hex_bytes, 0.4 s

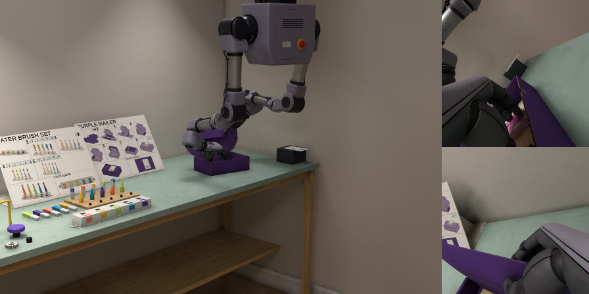R 15 519 3018, -43 61 -67, -67 28 69, 7, tips 16 36 122, 21 57 124, 5 59 124, -12 58 122, -31 59 109. L -9 643 2847, 18 88 44, -82 38 -42, 46, tips 15 -16 123, 23 -78 125, 5 -78 125, -14 -78 122, -35 -79 110. Base. Camera 693, 0 19 98, 100 0 0

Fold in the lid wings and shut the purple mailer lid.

83D7977F0800800800DEB7F177F82380B85D81A8008408048028338017ED82D8048008008008008008005627FE7D37FA800800800800800800800800800800800800800800800
